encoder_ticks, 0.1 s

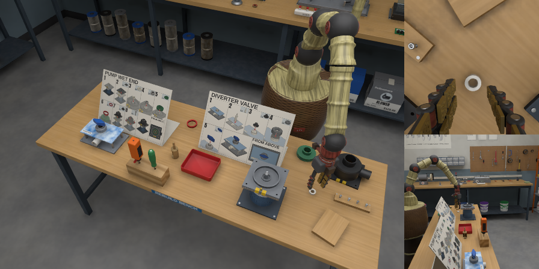R joints 0 24 33 90 0 34 -22, 598 -3 69, -1 0 -100, 37 -93 0, 46. Torso joints 248. Base. Camera 1441 -450 1259, -69 -4 -72, -4 100 -2
2052,2322,2420,3069,2045,2430,1802,46,248,0,0,2048

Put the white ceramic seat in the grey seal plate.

2053,2331,2427,3067,2048,2410,1798,46,248,0,0,2048
